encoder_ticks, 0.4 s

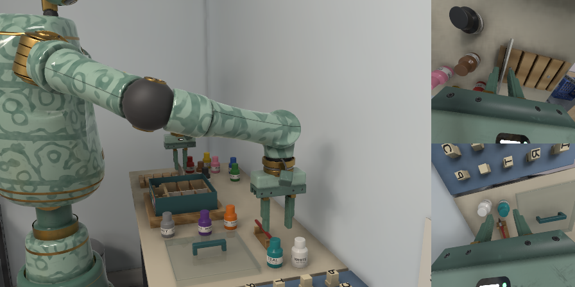R joints 74 53 -85 71 -125 90 -98, 517 -415 907, -1 -1 -100, -100 0 1, 42. L joints 49 48 -68 103 89 -100 -8, 416 248 856, 0 0 -100, -100 0 0, 20. Torso joints 388. Base. Camera 181 -1192 1299, 24 94 -24, 97 -25 -2
2887,2656,1080,2861,629,3066,937,42,2610,2594,1269,3224,3065,910,1957,20,388,0,0,2048

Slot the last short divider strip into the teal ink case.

2887,2656,1080,2861,629,3066,937,42,2601,2589,1268,3215,3049,923,1950,20,389,0,0,2048
